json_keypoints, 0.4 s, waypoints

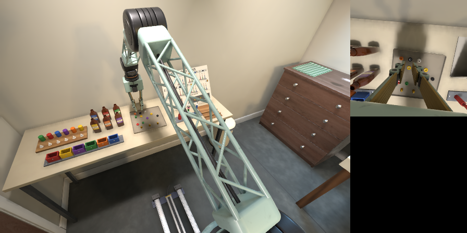R 1003 85 80, -2 -1 -100, -5 -100 1, 26. Camera 57 178 803, 69 -28 -67, -38 -92 0
{"arm": {"points": [1004.6, 86.4, 199.6, 1003.7, 108.3, 79.3, 1001.5, 62.1, 79.8]}}

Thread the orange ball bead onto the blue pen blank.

{"arm": {"points": [1019.5, 118.4, 183.4, 1020.6, 141.3, 63.4, 1018.5, 95.1, 63.5]}}
